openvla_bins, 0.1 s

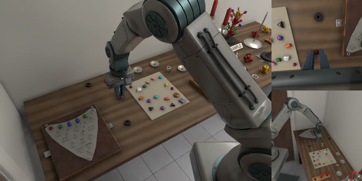R -67 14 897, -2 70 71, -86 35 -37, 13. Base. Camera 746, 2 -70 -71

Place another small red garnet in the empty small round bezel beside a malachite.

111 134 125 128 128 129 0 128 128 128
